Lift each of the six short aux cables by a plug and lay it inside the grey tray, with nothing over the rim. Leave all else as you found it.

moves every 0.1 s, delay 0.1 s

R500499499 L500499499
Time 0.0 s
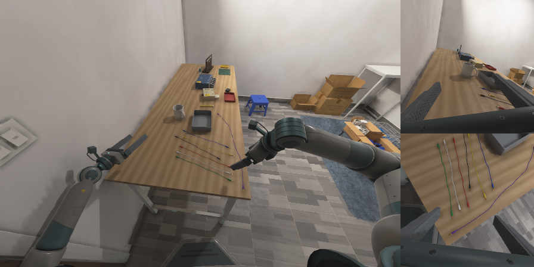C545 R548627336478592532573494568128e642587295 L415631376541508591585461465128e380641231

B499498502
B498494506
B496487512
B493479518
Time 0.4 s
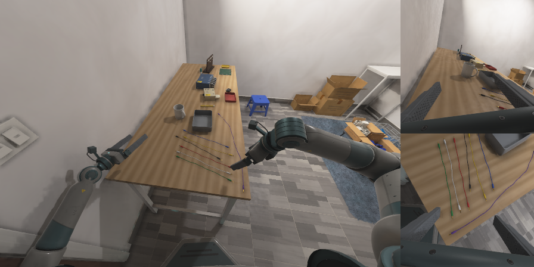C545 R548627336478592532573494568128e643587295 L416632376541508591585461465128e380641231

B490472524
B488466530
B487460536
B486454541
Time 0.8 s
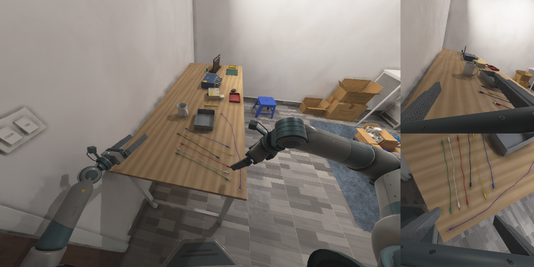C545 R548627336478592532573494568128e641587294 L415631376541508591585461465128e378641234

B484449545
B483444550
B482440554
B481436557
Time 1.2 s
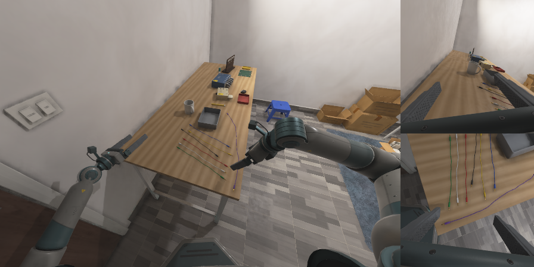C545 R548627336478592532573494568128e642587295 L415631376541508591585461465128e380641231

B480433559
B479430562
B479428564
B478427564
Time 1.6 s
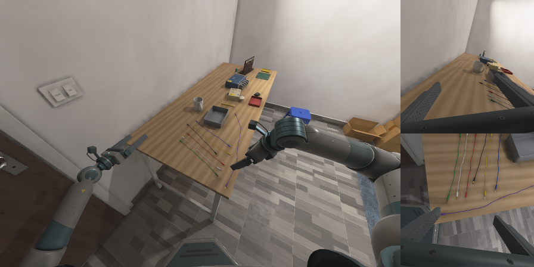C545 R548627336478592532573494568128e640587293 L415631376541508591585461465128e377641236

B478427564
B479428564
B479429564
B479430562
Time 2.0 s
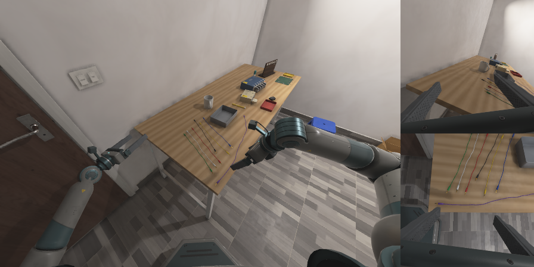C545 R548627337478592532573494568128e642587295 L415631376541508591585461465128e380641232

B480432560
B481436557
B482440554
B483444550
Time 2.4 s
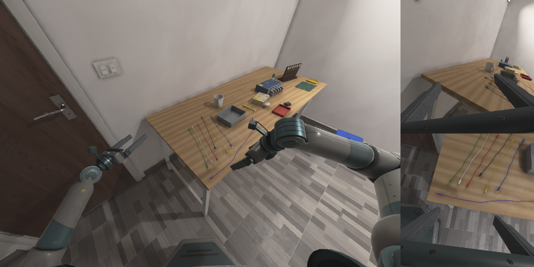C545 R548627337478592532573494568128e640587294 L415631376541508591585461465128e376641235

B484448546
B485454541
B487460536
B489466530
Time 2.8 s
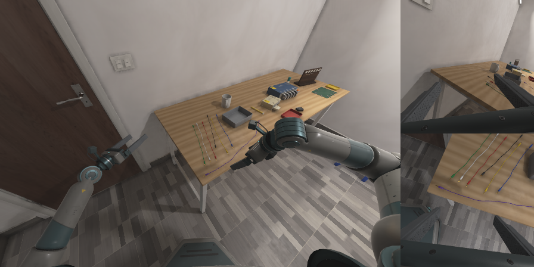C545 R548627336478592532573494568128e641587295 L415631376541508591585461465128e379641232

B491473524
B493480519
B495486513
hold
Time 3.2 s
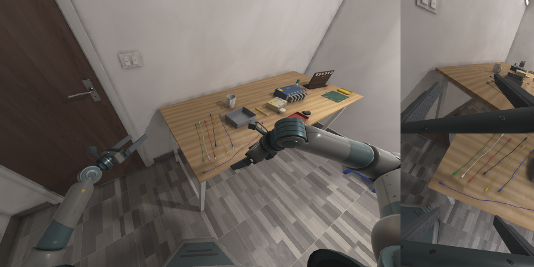C545 R548627336478592532573494568128e641587295 L415631376541508591585461465128e379641231

B500496502
B501494502
B501489505
B501483507
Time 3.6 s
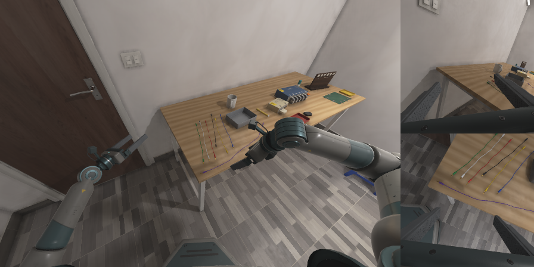C545 R548627336478592532573494568128e643587295 L416632376541508591585461465128e381641231

B502477509
B503471510
B503466512
B503460515
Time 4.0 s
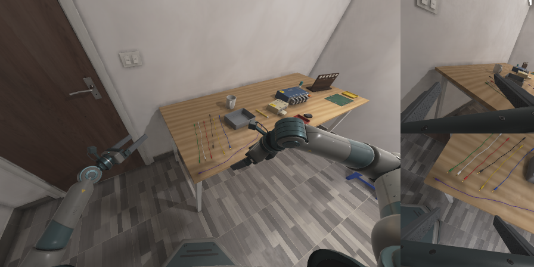C545 R548627336478592532573494568128e642587295 L415631376541508591585461465128e380641231

B504456517
B505451519
B506447520
B506443522
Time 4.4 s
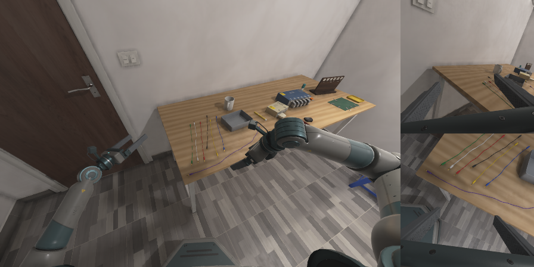C545 R548627336478592532573494568128e642587295 L415631376541508591585461465128e380641232

B506439523
B507435525
B507432526
B507430527
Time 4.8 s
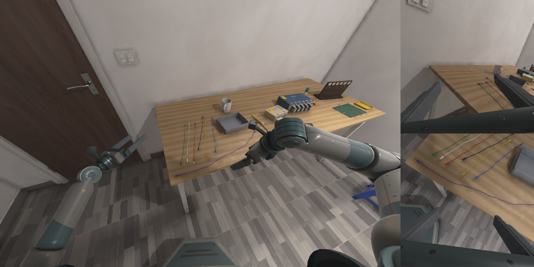C545 R548627336478592532573494568128e642587295 L415631376541508591585461465128e380641232

B508428528
B508426529
B508425529
B508423529
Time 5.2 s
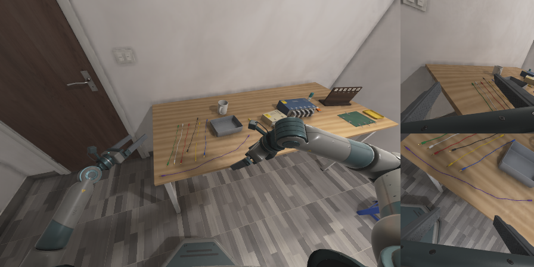C545 R548627336478592532573494568128e642587295 L415631376541508591585461465128e380641231

B509423529
B509422530
B509423530
B508423529
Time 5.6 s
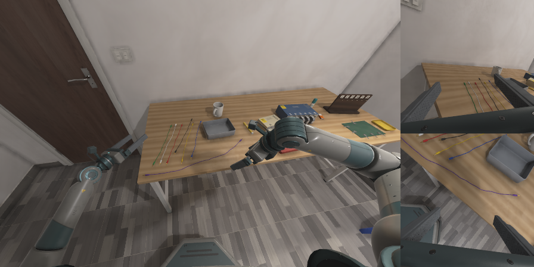C545 R548627336478592532573494568128e642587295 L415631376541508591585461465128e380641231

B508425529
B508426528
B508429528
B507431526
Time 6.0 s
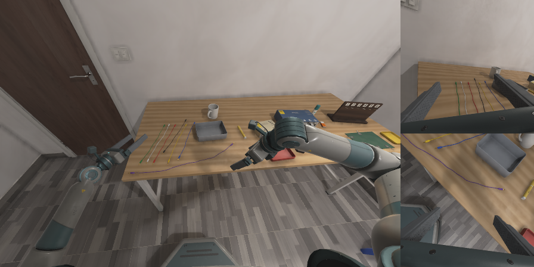C545 R548627336478592532573494568128e642587295 L415631376541508591585461465128e379641231

B507433526
B506436524
B506440523
B506444521
